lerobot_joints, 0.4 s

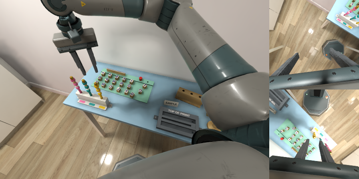R joints 97 12 -82 99 -82 99 89, 539 35 303, 0 -1 -100, 2 100 -1, 40. L joints 118 77 -88 118 -70 113 -135, 423 458 389, 0 0 -100, 0 -100 0, 128. Torso joints 841. Base. Camera 125 -23 650, 57 -21 -80, -35 -94 0
{"right_j1.pos": 97.3, "right_j2.pos": 12.1, "right_j3.pos": -81.5, "right_j4.pos": 99.2, "right_j5.pos": -81.6, "right_j6.pos": 98.9, "right_j7.pos": 89.1, "right_grip.pos": 32, "left_j1.pos": 118.2, "left_j2.pos": 77.3, "left_j3.pos": -87.8, "left_j4.pos": 118.0, "left_j5.pos": -69.6, "left_j6.pos": 112.7, "left_j7.pos": -134.9, "left_grip.pos": 100, "t1.pos": 841.5, "forward.pos": 0.0, "left.pos": 0.0, "turn_left.pos": 0.0}

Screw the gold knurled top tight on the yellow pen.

{"right_j1.pos": 98.4, "right_j2.pos": 11.9, "right_j3.pos": -81.0, "right_j4.pos": 98.6, "right_j5.pos": -80.4, "right_j6.pos": 99.5, "right_j7.pos": 88.9, "right_grip.pos": 32, "left_j1.pos": 118.2, "left_j2.pos": 77.2, "left_j3.pos": -87.8, "left_j4.pos": 118.0, "left_j5.pos": -69.6, "left_j6.pos": 112.7, "left_j7.pos": -134.9, "left_grip.pos": 100, "t1.pos": 841.4, "forward.pos": -0.1, "left.pos": 0.0, "turn_left.pos": 0.0}
